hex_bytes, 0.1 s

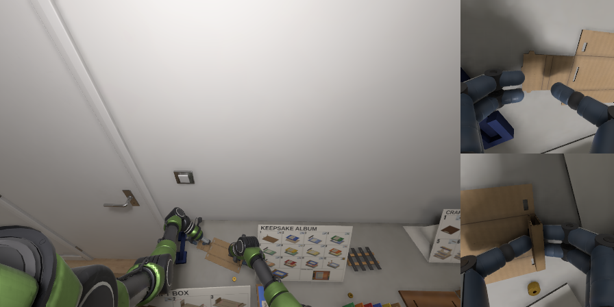R 64 1034 312, 24 97 -4, 91 -24 -34, 8, tips 0 -14 129, 12 12 131, -12 11 131. L -162 1021 393, 17 98 -6, 92 -18 -34, 29, tips 0 24 130, 12 -22 131, -12 -22 131. Base. Camera 1043, 0 67 74, 100 0 0

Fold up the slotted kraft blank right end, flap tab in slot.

8007EA80987B8127EBECF8007F480D80081A80780081D80280A7F0835800800800C67800800800800800800800800800800800800
